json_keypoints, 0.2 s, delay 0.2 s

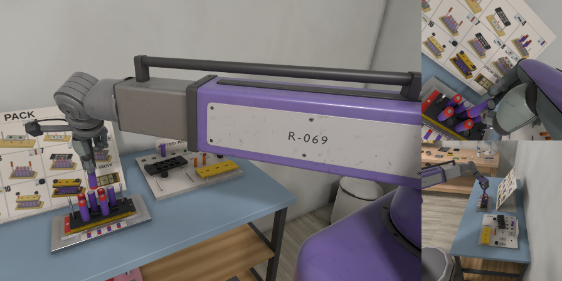R 598 401 998, 1 0 -100, 100 -3 1, 10, tips 14 34 122, 23 58 122, 6 60 123, -8 28 64, -17 31 57. Base. Camera -9 409 1317, 79 -45 -42, -50 -87 0
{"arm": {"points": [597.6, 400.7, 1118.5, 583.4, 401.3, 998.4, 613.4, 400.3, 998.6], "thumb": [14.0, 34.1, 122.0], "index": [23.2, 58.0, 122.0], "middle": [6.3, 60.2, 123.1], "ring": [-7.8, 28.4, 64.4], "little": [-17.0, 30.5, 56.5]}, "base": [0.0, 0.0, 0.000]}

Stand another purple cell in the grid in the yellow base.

{"arm": {"points": [587.1, 410.6, 1059.1, 577.1, 411.3, 939.1, 597.1, 410.7, 939.1], "thumb": [16.0, 49.4, 116.7], "index": [22.0, 52.0, 120.1], "middle": [6.0, 52.6, 120.0], "ring": [-8.0, 28.5, 62.9], "little": [-16.3, 30.3, 58.0]}, "base": [0.2, -0.1, 0.000]}
